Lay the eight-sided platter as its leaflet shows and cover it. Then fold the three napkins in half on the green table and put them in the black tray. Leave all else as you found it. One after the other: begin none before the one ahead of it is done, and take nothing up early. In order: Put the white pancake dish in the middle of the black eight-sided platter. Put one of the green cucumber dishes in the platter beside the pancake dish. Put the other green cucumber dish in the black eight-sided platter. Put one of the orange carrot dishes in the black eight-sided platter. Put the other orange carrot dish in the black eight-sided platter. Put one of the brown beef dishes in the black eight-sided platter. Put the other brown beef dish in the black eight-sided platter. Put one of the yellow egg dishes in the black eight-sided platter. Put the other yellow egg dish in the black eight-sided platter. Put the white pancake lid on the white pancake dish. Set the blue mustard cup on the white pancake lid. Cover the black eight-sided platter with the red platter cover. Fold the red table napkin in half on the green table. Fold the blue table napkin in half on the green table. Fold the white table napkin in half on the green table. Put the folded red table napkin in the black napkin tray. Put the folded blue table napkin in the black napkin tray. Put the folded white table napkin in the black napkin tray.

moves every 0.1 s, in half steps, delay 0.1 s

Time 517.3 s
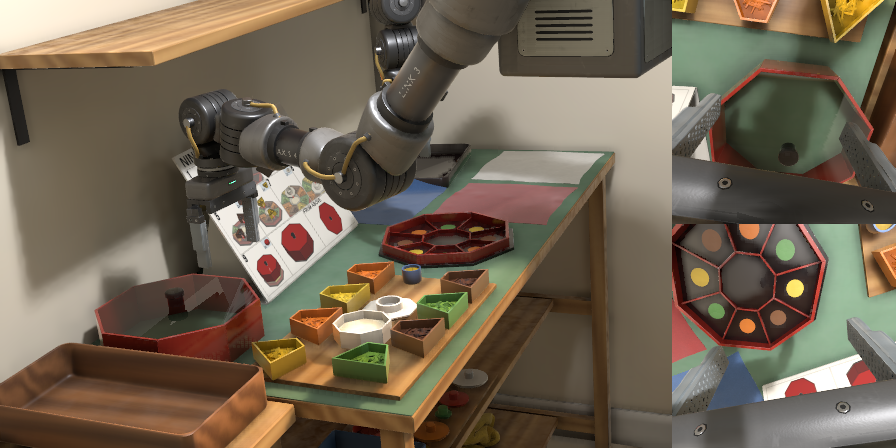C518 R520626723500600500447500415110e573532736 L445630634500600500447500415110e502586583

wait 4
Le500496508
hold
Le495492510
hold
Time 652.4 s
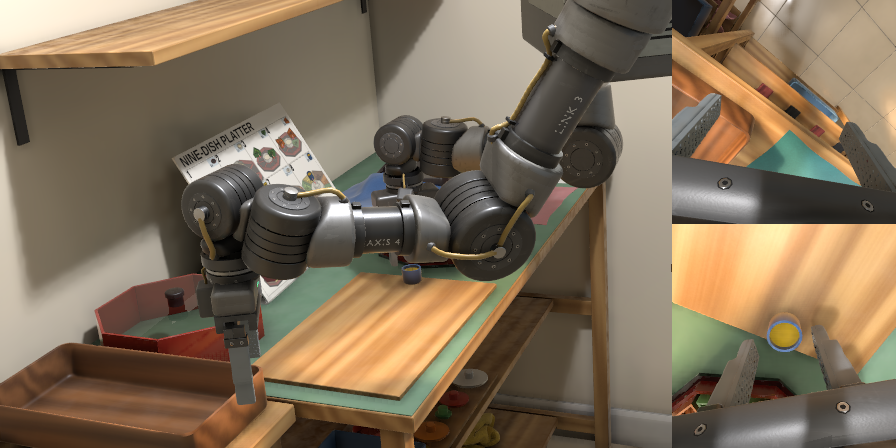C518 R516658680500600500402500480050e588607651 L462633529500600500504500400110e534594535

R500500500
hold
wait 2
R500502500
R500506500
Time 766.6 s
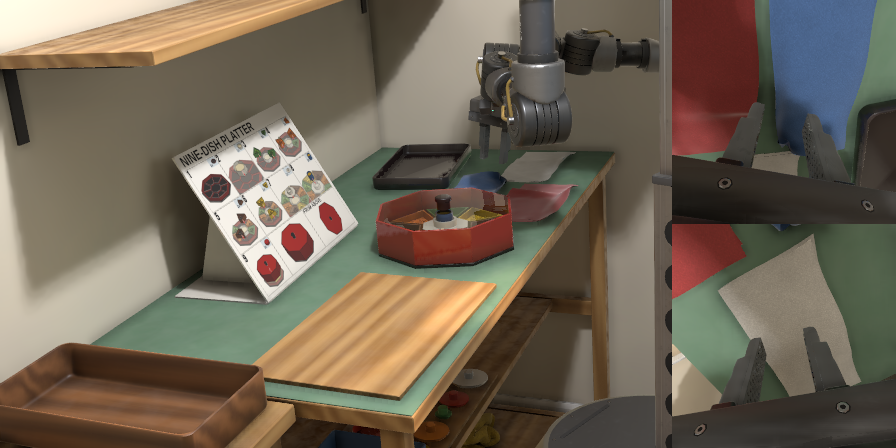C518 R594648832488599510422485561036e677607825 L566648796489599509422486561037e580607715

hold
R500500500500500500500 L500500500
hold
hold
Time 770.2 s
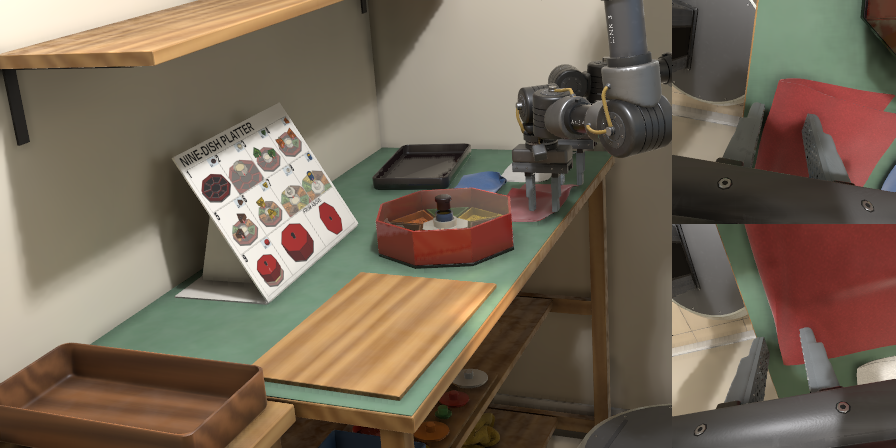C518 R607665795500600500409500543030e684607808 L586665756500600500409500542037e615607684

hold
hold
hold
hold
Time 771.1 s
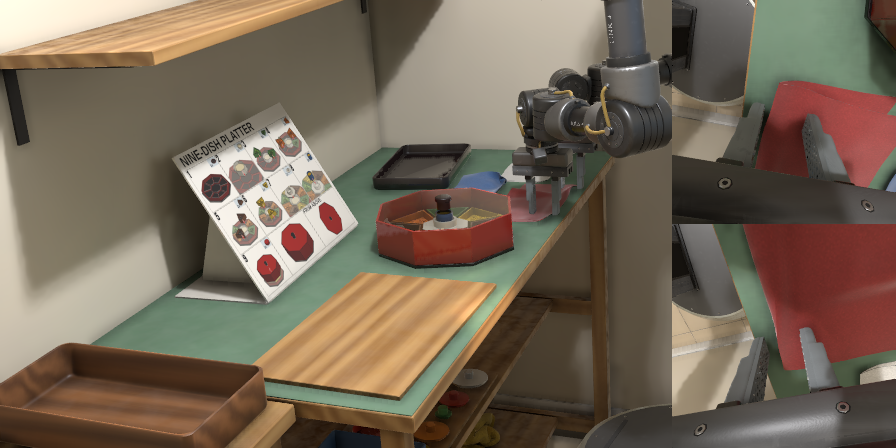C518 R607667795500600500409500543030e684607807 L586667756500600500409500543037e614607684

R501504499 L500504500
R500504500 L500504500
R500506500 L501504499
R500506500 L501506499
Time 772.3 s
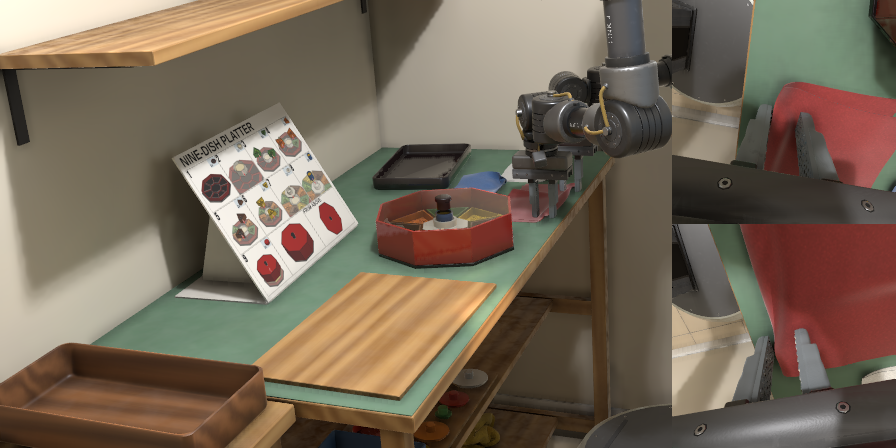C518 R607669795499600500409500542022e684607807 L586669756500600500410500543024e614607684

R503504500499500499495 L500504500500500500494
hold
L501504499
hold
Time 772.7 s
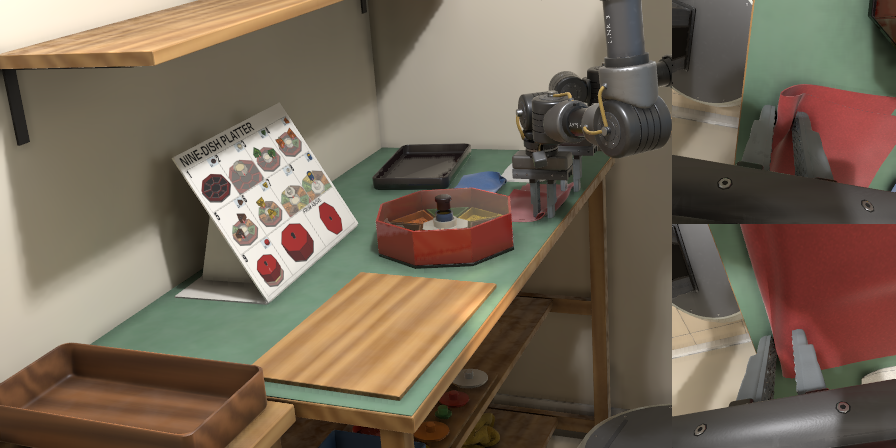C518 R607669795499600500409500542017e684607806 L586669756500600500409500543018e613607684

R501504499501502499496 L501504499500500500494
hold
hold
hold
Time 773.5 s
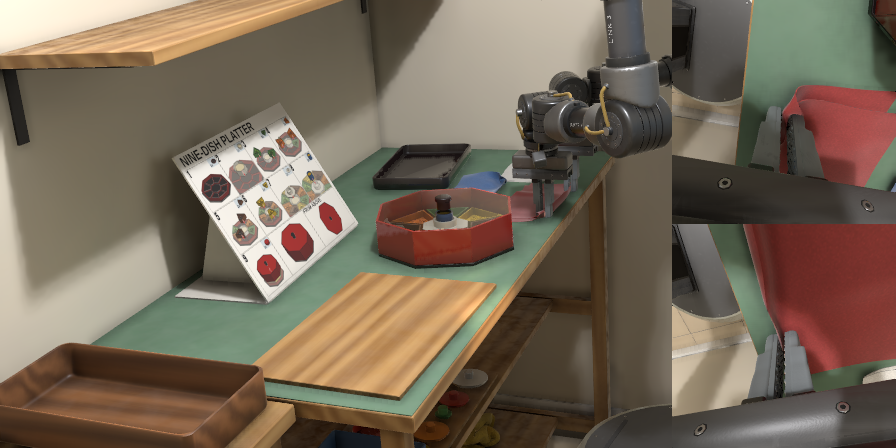C518 R607669795500600500410500543005e684608807 L586668756500600501410500543008e614607684

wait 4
L500506497
hold
L499504496
hold
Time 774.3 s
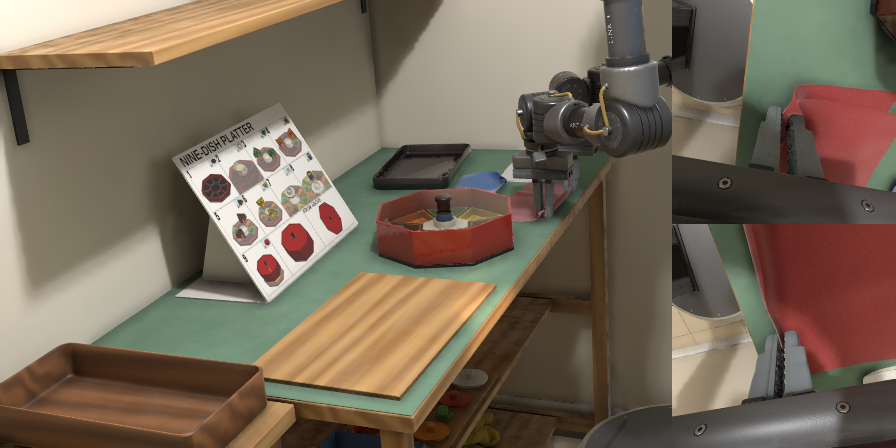C518 R607669795499600500410500543005e684607807 L586669756500600500410500543008e614607684

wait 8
L500506497
hold
L499504496
hold
hold
hold
hold
hold
hold
L500506497
hold
L499504496
hold
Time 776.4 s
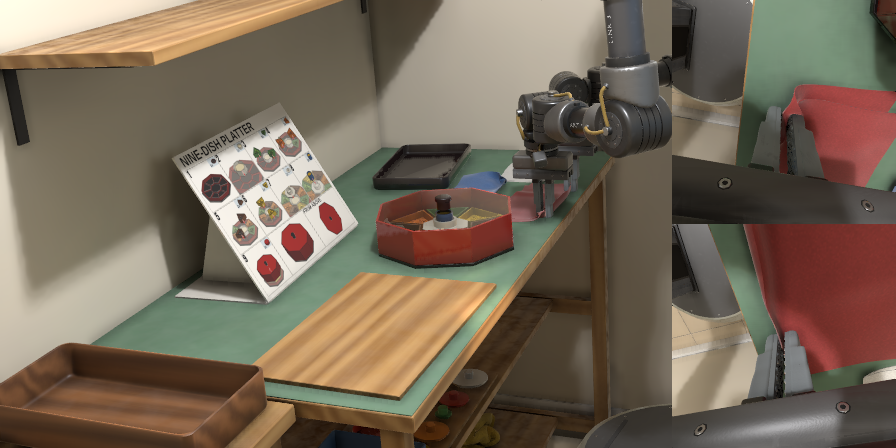C518 R607669795500600500410500543005e684607807 L586668756500600500410500543008e614607684

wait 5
L500506497
hold
L499504496
R501506501
hold
R503504500
hold
L500506497
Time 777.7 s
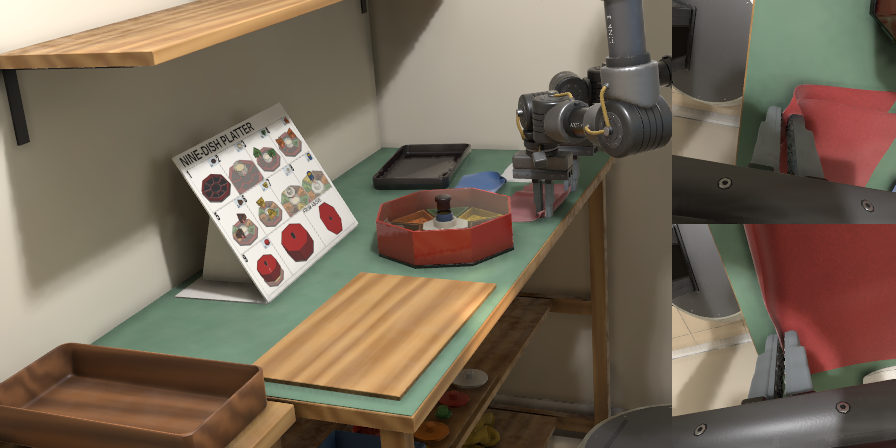C518 R607669795500600500410500543005e684608807 L586668756500600500410500543008e614607684

hold
L500504497
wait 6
R501500501500500500500 L499500496500500500500
R499496501501500501500 L497496497500500503500
R497486503503500503500 L496486498501500504500
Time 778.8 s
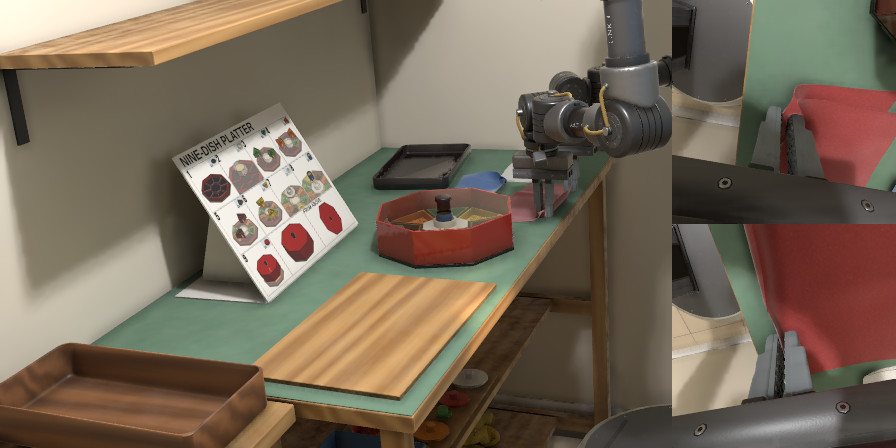C518 R607668795499600500410500543004e684608807 L586668756500600500410500543008e614607684

R496474504503500506500 L494478500503500506500
R494466503503498509495 L494470500504500507495
R493464504504498510500 L491464503504500510500
R490462507505500509500 L489462505504500510500
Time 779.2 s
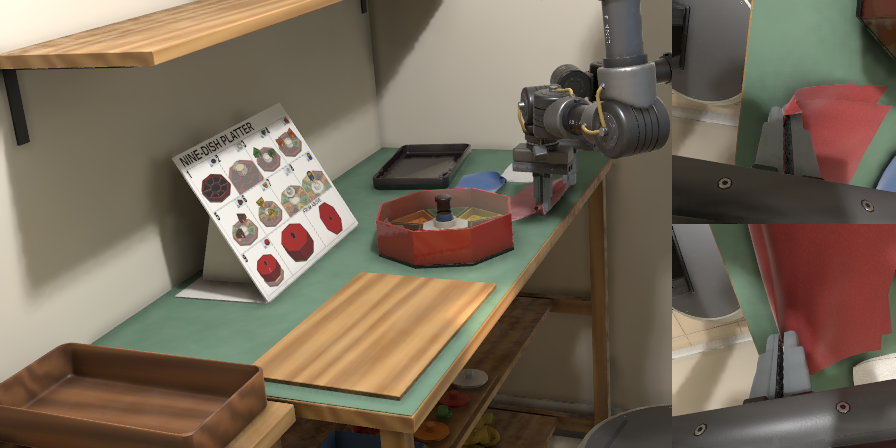C518 R606664796496600502410495543002e685607811 L585664756496600502410495543002e612607681

R484462510504500510500 L486462508504500510500
R477462514504500510500 L480462511505500511500
R471460516504500513500 L474460514508500512500
R470460520504500513500 L471460516508500512500
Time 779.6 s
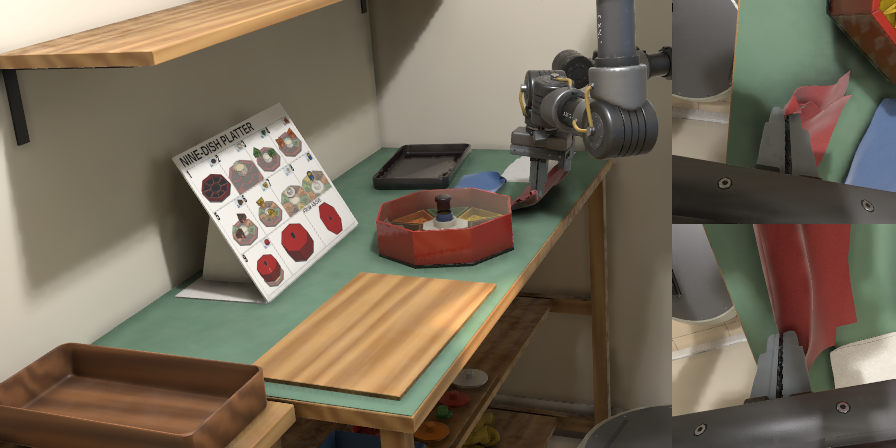C518 R603656797488599505410487542002e684607817 L583656758488599506410487543002e606606679

R468460519504500513500 L471458519507500510500
R466460522505500511500 L471458519508500512500
R467460523505500511500 L470458520508500512500
R467462523504500513500 L467460520508500512500
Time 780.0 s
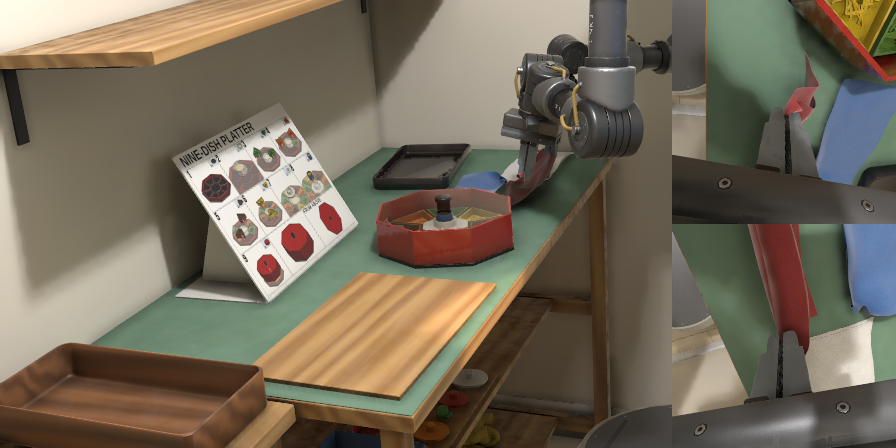C518 R597648802480598508412478542002e680606823 L577648761481597511412478542002e600606680

R464462523504500513500 L467462523507500510500
R464466526504500510500 L467466526505500509500
R462470530503500509500 L464468529505500509500
R460474533503500509500 L461472532504500507500
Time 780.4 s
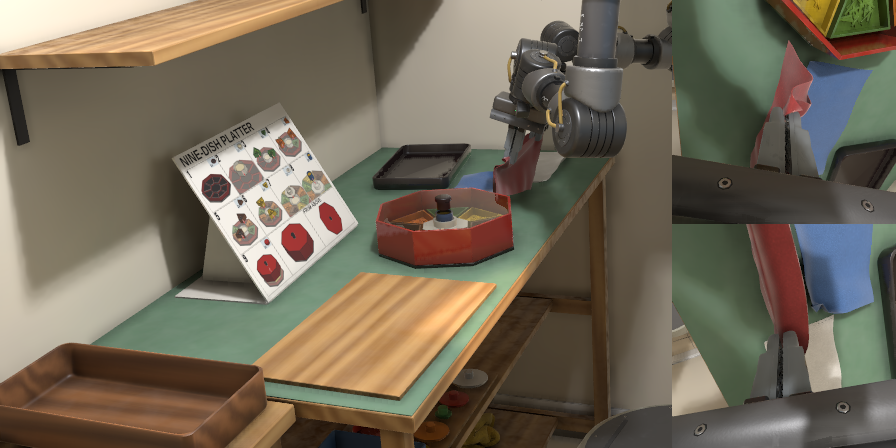C518 R590640806472595511414470541002e676605827 L570640766474595516414469540002e594606683

R460476533503500509500 L461476532504500507500
R462476533503500506500 L464478532504500504500
R468480527503500506500 L468482527504500504500
R477486519 L477486519
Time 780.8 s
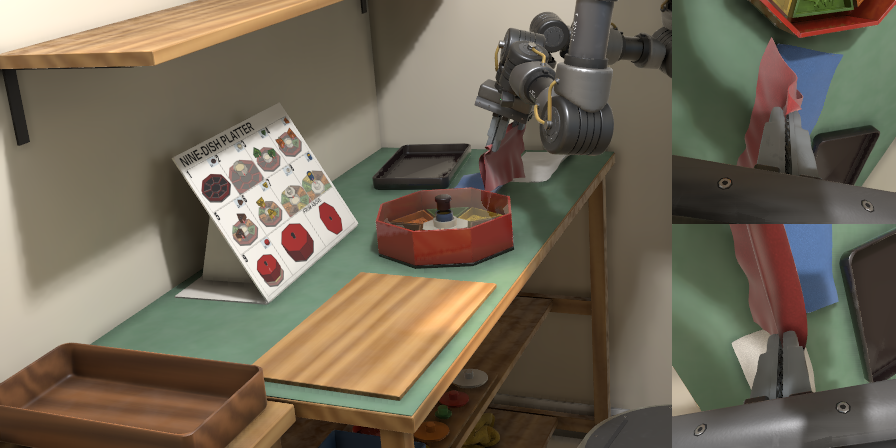C518 R582635813467594512415465540002e672605826 L562635772470593519415465539002e591606689

R486492514 L484490512501500504500
R493496507 L494496506
hold
hold
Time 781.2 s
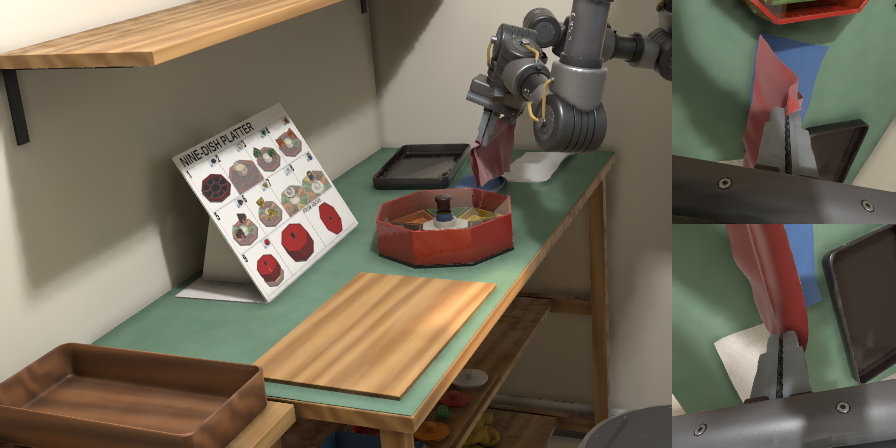C518 R578633816465593513416463540002e669605825 L559633775468593520416462539002e588606692

hold
hold
hold
hold
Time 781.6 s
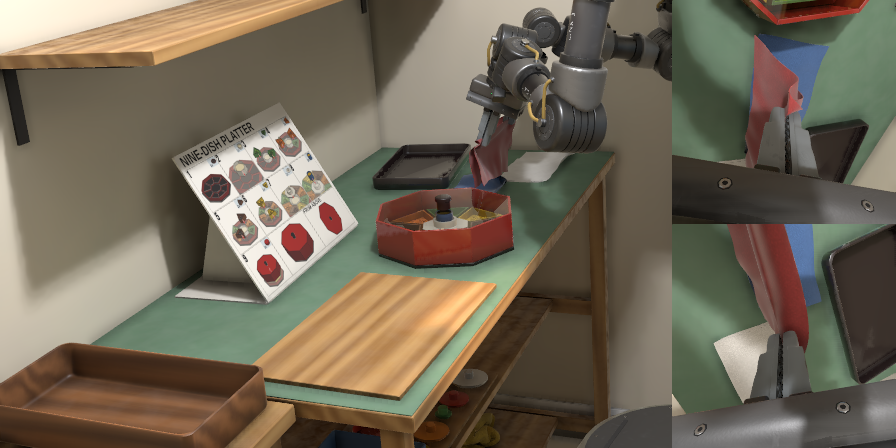C518 R578633816465593513416463540002e669605825 L559633775468593520416462539002e588606692

hold
hold
hold
hold
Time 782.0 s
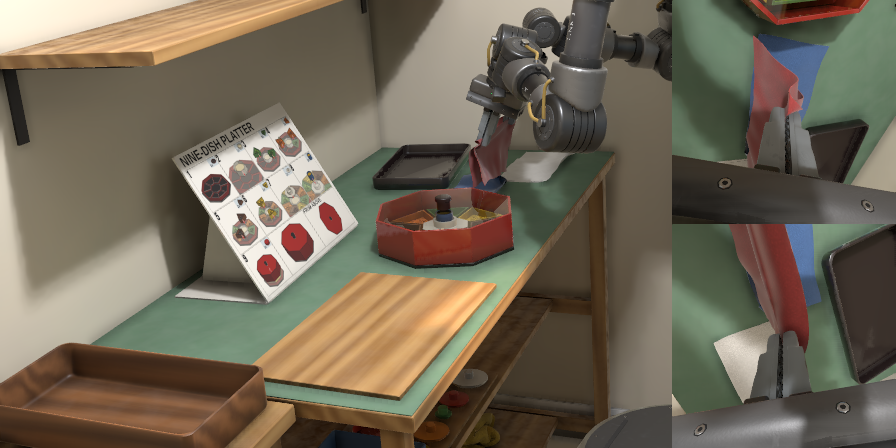C518 R578633816465593513416463540002e669605825 L559633775468593520416462539002e588606692

hold
hold
hold
hold
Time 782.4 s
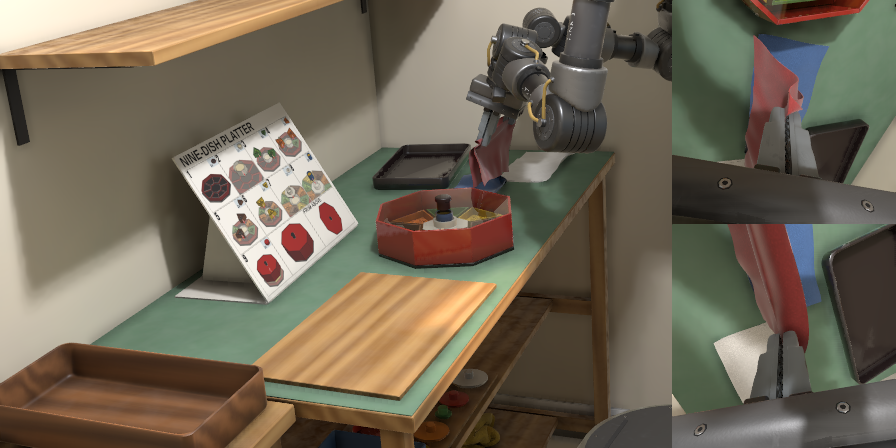C518 R578633816466593513416463540002e669605825 L559633775468593520416462539002e588606692

hold
hold
hold
B502500498
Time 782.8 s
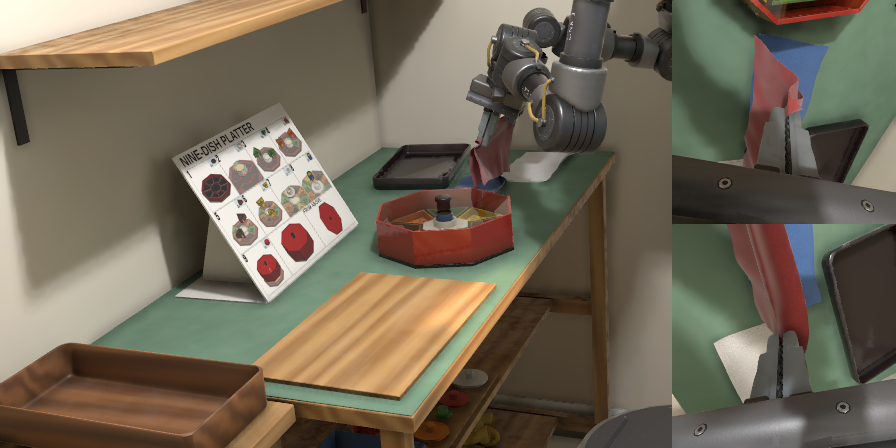C518 R578633816466593513416463540002e669605825 L559633775468593520416462539002e588606692

B512500487
B528499471
R497502506 L494502506 B542498455
B548498450
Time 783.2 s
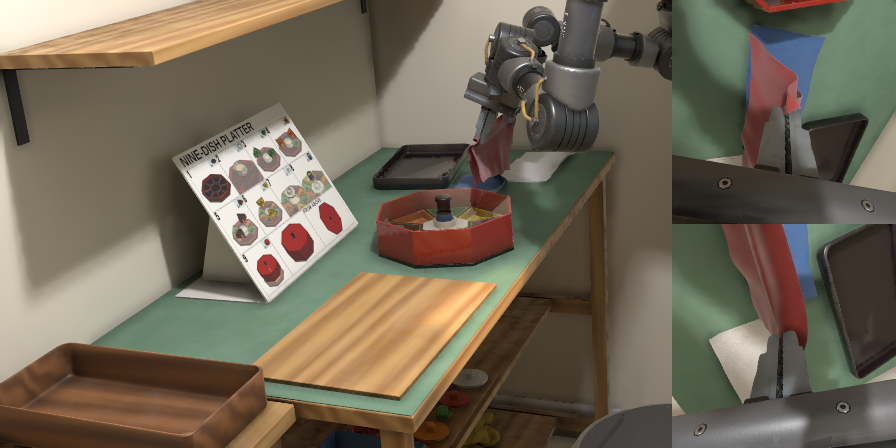C518 R578632821466593515418463543002e668605828 L557632781468592522418462542002e582606697

L493504510 B545498454
B534499465
B517500482
R508492489 L510494487
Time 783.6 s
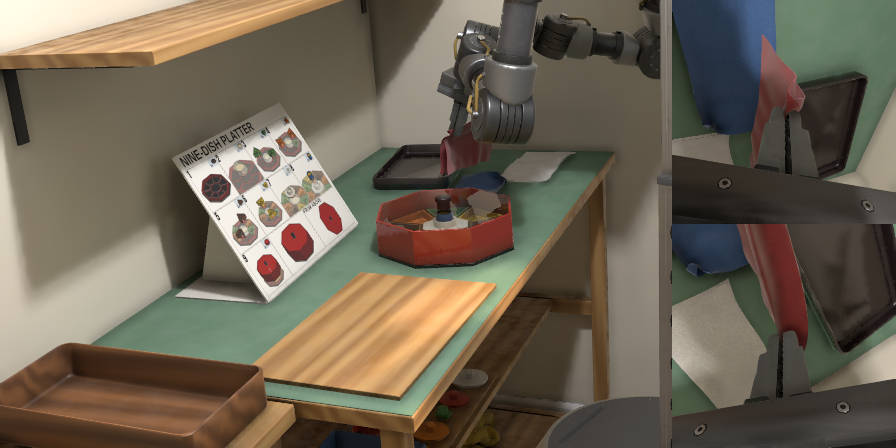C518 R573634842468593517423464553002e665605836 L547633805472593524423463552002e563606719

hold
hold
hold
hold
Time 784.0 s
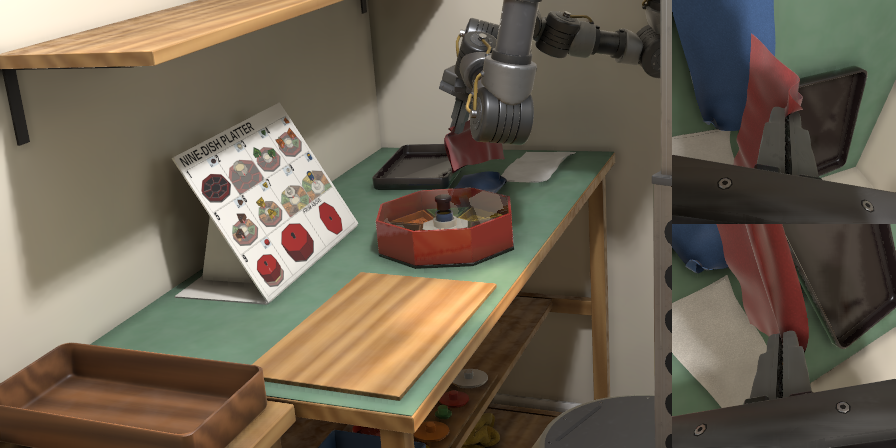C518 R574632842468593519424463554002e665605836 L548632805472592526424462553002e562606719

hold
hold
hold
hold
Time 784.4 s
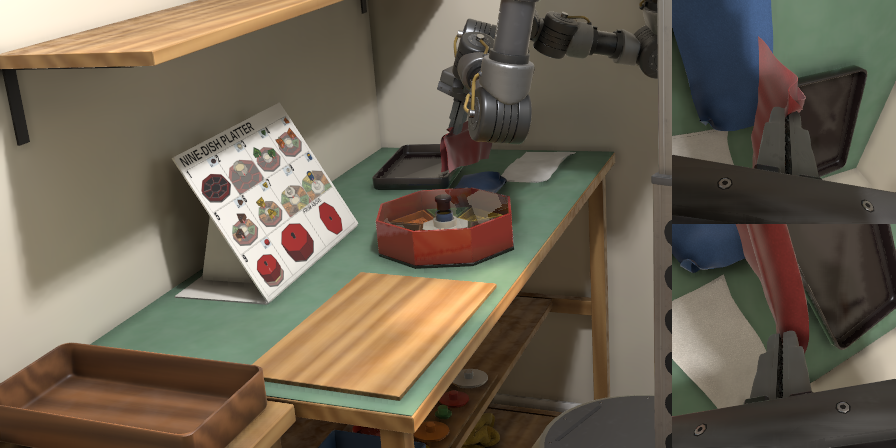C518 R573633843468593518424463554002e665605836 L548633807472593525424462553002e562606719

hold
hold
hold
hold
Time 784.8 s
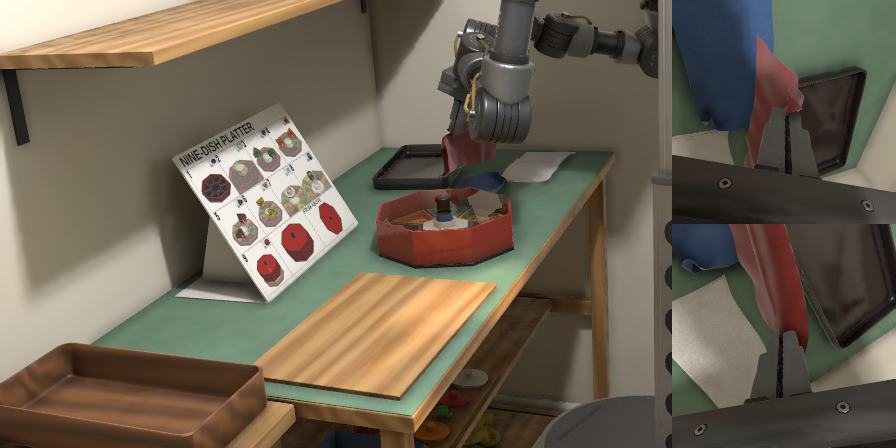C518 R573633843468593518424463554002e665605836 L548633807472593525424462553002e562606719

hold
hold
hold
hold
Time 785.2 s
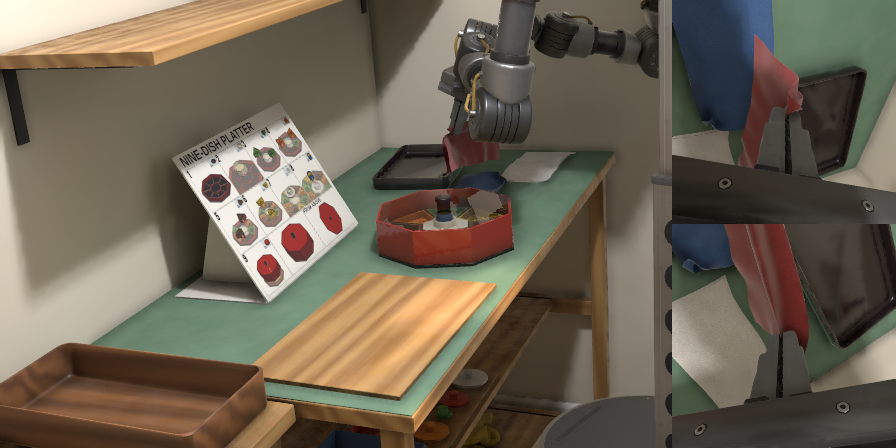C518 R574633843468593518424463554002e665605836 L548633806472593525424462553002e562606719

hold
hold
hold
hold
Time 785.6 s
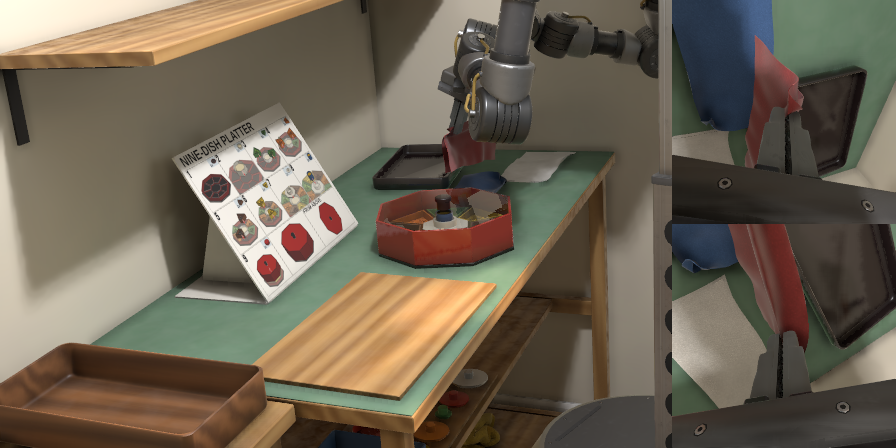C518 R574633843468593518424463554002e665605836 L548633806472593525424462553002e562606719

hold
hold
hold
hold
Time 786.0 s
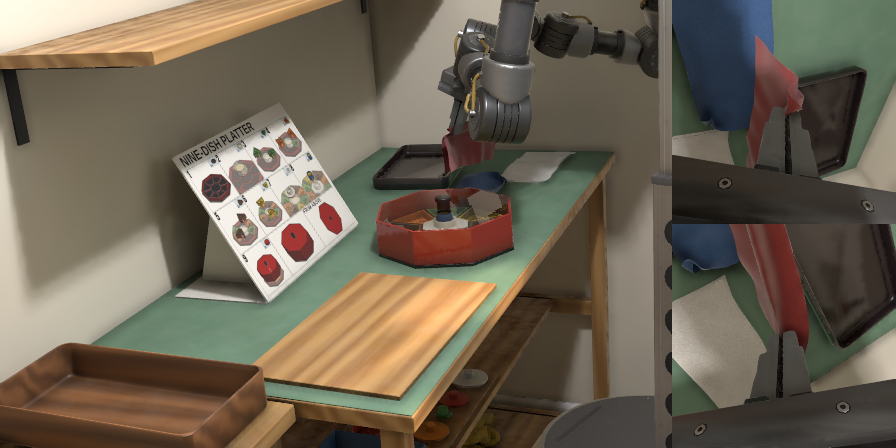C518 R574633843468593518424463554002e665605836 L548633806472593525424462553002e562606719

hold
hold
R494500505 L495500504
R485500514500498500500 L490500510500498500500
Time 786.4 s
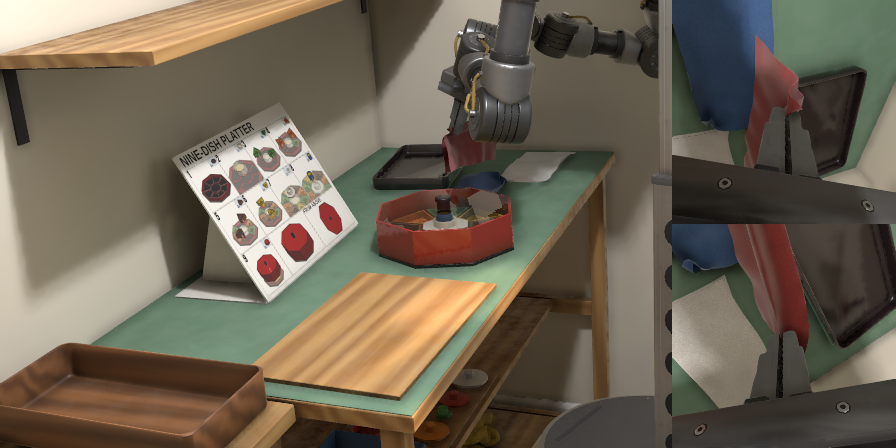C518 R574633843468593518424463554002e665605836 L548633806472593525424462553002e562606719

R469500525500494500500 L480500520500494500500
R457500535502492501500 L470500527500492500500
R444500546503492500500 L460500537500492500500
R439500552503490500500 L453500543502490501500
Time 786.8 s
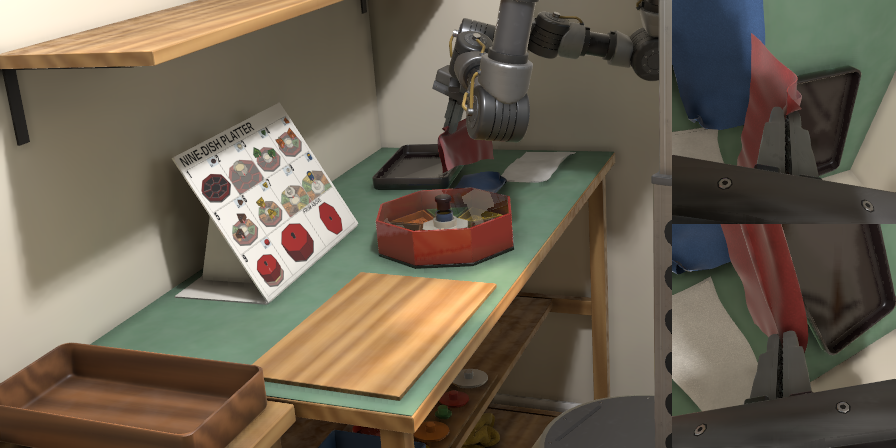C518 R568633848467593517422463551002e659606832 L544633810471593524422463550002e561605723

R438500554502490501500 L450500548502488501500
R437500555502490501500 L449500549502488501500
R435500554502490501500 L452500549503488500500
R435498554502490501500 L452500549503490500500
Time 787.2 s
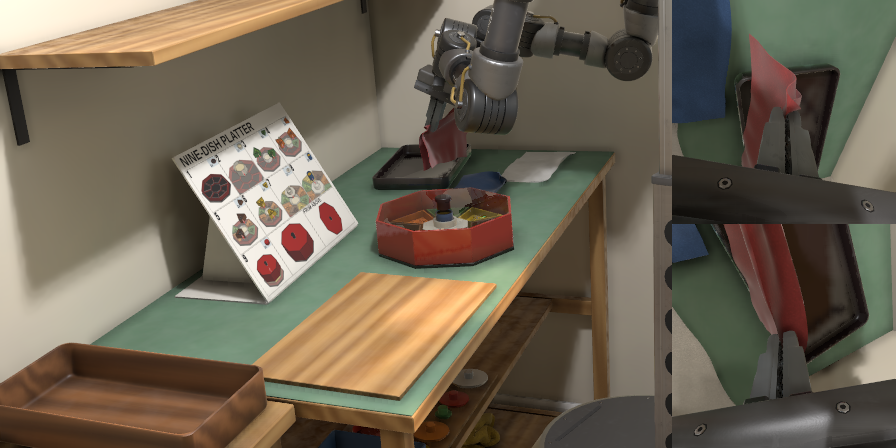C518 R555633858467593516419463545002e645603828 L534633819469592523419462544002e557603733

R436500552502488501500 L448498546502488501500
R438498554503488502500 L450498548502488501500
R438500554503490502500 L450500548502488501500
R438498554503490500500 L450500548502490501500
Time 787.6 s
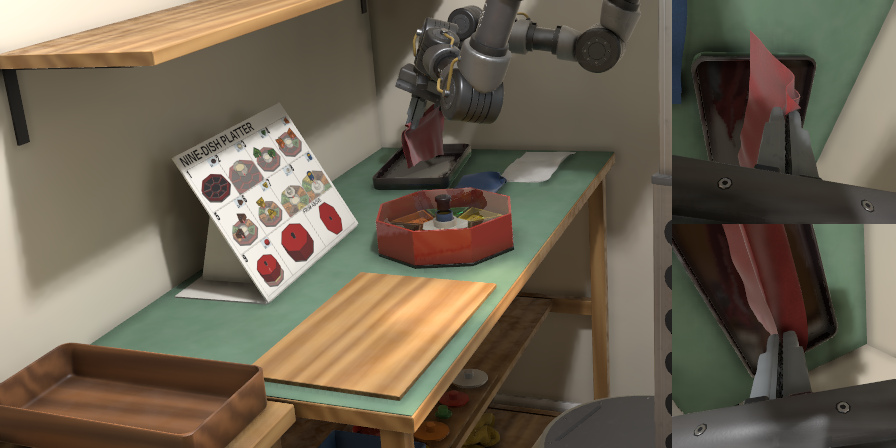C518 R542633869465593514416462538002e631598830 L524633829467592521415462537002e552600743

R436498552503490500500 L451498546500490500500
R436498552502490501500 L453498547500488500500
R444500548502490501500 L457500541502490501500
R452500542502492501500 L466500532502492501500
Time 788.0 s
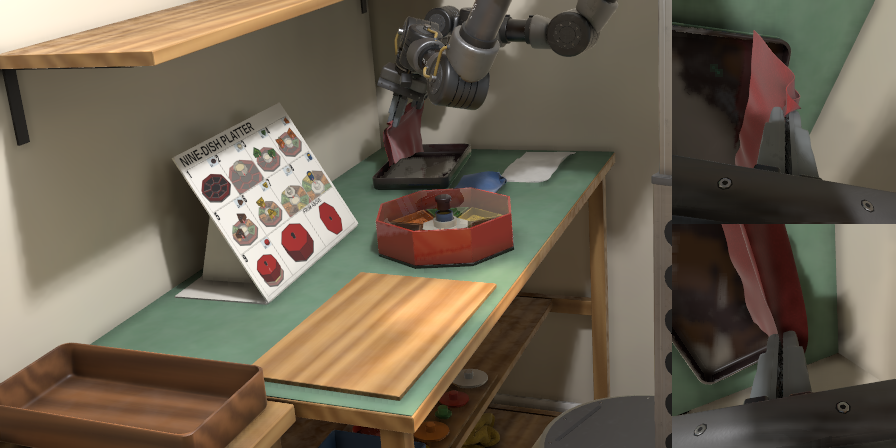C518 R529633880464592513413462531002e617589837 L514633839466592518413462530002e546594754

R466498529502494501500 L477500521502494501500
R479498519 L487498515
R491498508
L499498502
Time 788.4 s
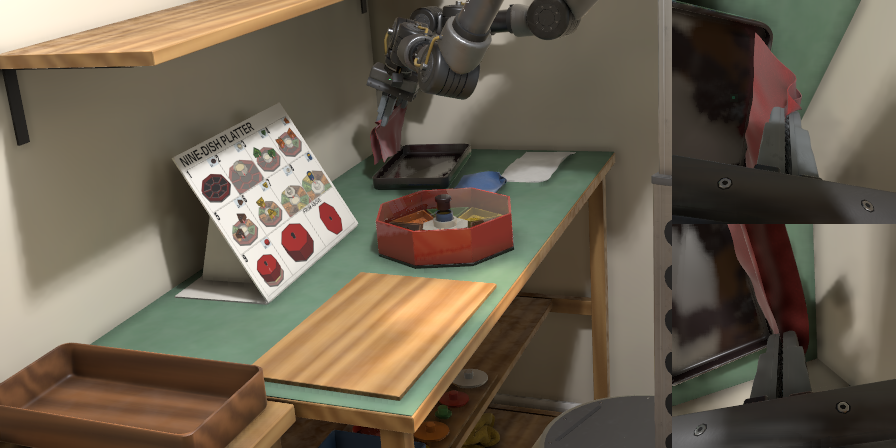C518 R521633887463592511412461527002e609580842 L508633844464592517412461526002e543590759

R500498500500498500500
hold
hold
hold
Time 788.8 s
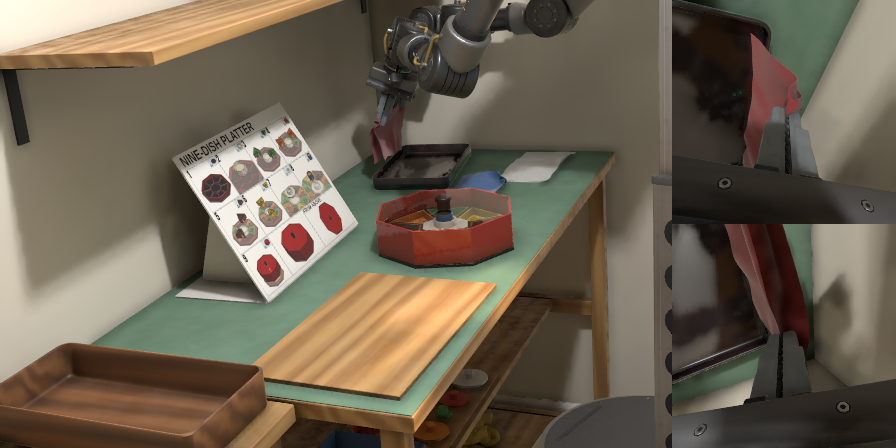C518 R521633887463592511412461526002e609580843 L508633844464592518412461526002e543590759

hold
hold
hold
hold
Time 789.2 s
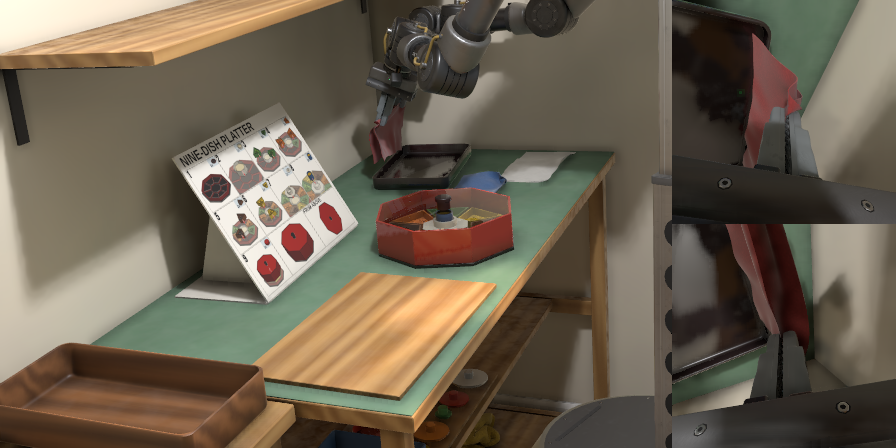C518 R521633887463592511412461526002e609580843 L508633844464592518412461526002e543590759

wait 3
R502504501 L500502500501498498500
R502508501500502500500 L502508501
R505516504 L504516501498498499500
R508520503500502500500 L506520502498496499500
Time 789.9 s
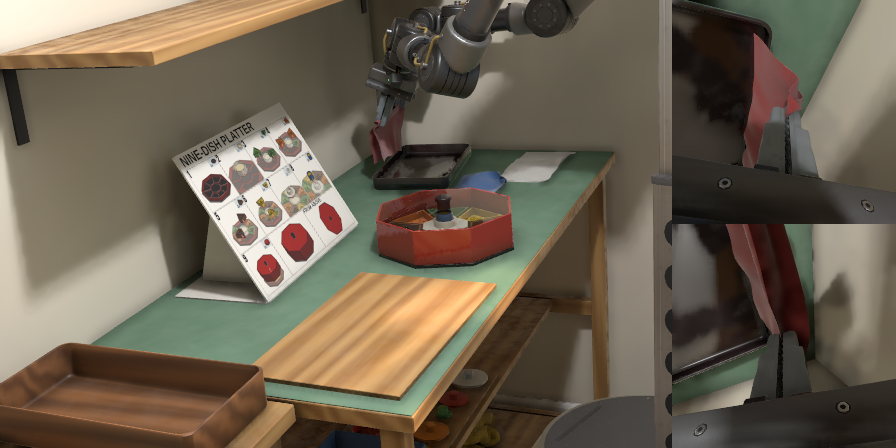C518 R521634887463592511412461527002e609580843 L508634844465592518411461525002e543590759

R509526504500504497500 L508524503
R510528503500504497500 L510528503501496498500
R514526501500504497500 L516528499500496497500
R520524497500504497500 L520524497500494497500
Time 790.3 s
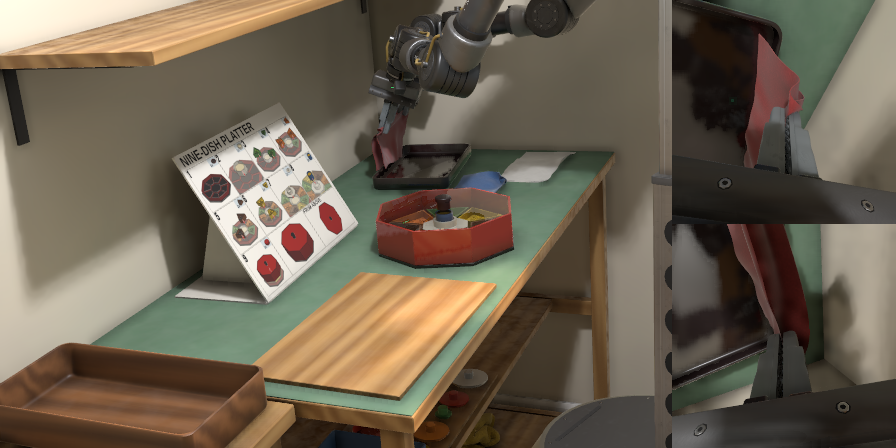C518 R522639888464593512412463529002e609580843 L509639845465592516410462523002e544590760

R524520495500506497500 L525520493
R526520495e525522496 L528518493498496499500
R528520493500504500500 L526520492500496497500
R526524492500502497500 L526524492500496497500
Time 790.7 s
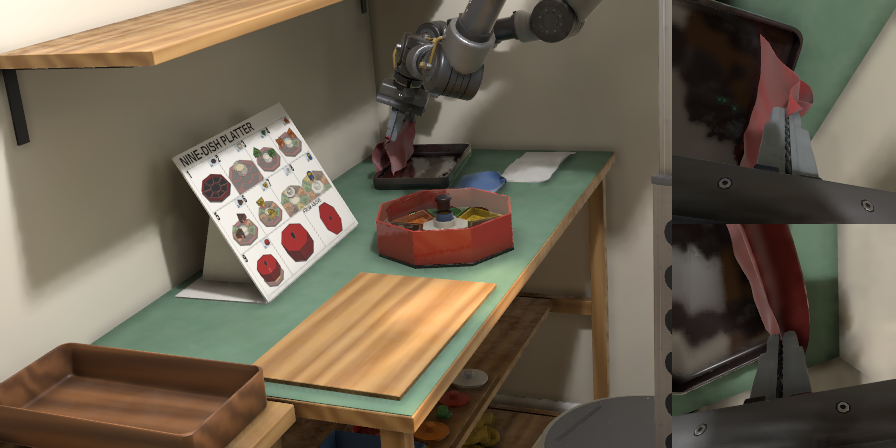C518 R526643887466593512412464532002e613583842 L513643844466593515409463521002e546591759

R523526492 L524528491500498497500
R522530494500500497500 L523530492
R525532493 L523532492500500497500
R525530493498500499500 L523530492
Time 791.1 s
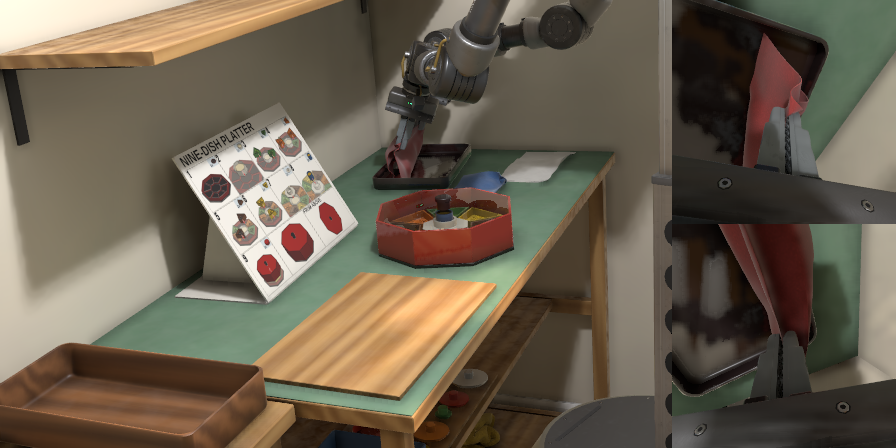C518 R532649886468594512412465533002e617587841 L519649843468594514408465519002e548593758

R525532493500500497500 L523530492500500497500
R522530494500500497500 L523530492
R523530492500500497500 L523530492500500497500
R523526492 L523528492500500497500
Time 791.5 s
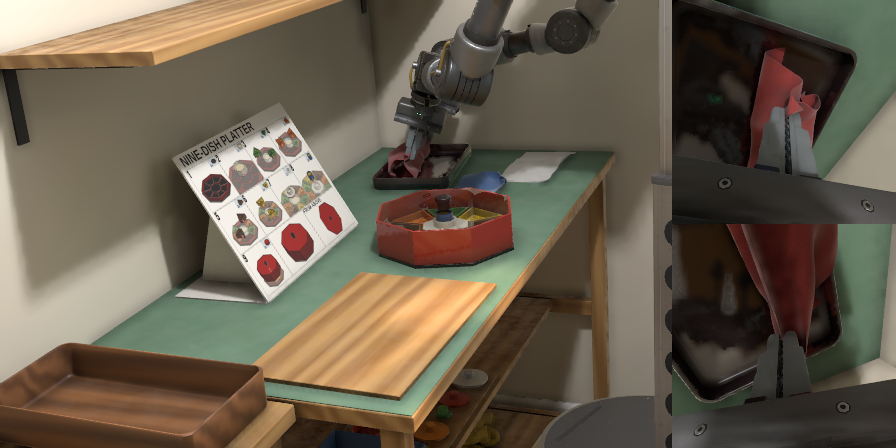C518 R536654885469594512412467533002e620590840 L523654841469594514408467519002e550594757

R525524493500500497500 L523524492498500496500
R525524493 L525522493
R525522493498500496500 L525520493500500497500
R525522493 L526522492500500497500
